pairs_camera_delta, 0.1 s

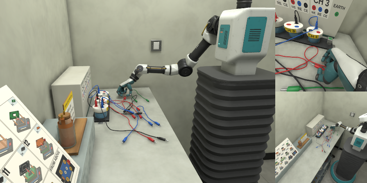R -93 40 1408, -2 100 -7, -100 -1 5, 13, tips 18 27 107, 18 67 108, 7 44 74, -10 40 66, -21 39 60. Base. Camera 512, 0 -95 -33

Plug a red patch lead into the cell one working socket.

position x=+3 y=+15 z=-1 rotation rx=+0.0 ry=+2.2 rz=+0.8 grip=+1 thumb thumb_x=+0 thumb_y=+0 thumb_z=+0 index index_x=+0 index_y=+0 index_z=+0 middle middle_x=+0 middle_y=+0 middle_z=+0 ring ring_x=+0 ring_y=+0 ring_z=+0 little little_x=+0 little_y=+0 little_z=+0 | base forward=+0 left=+0 turn_left=+0.0
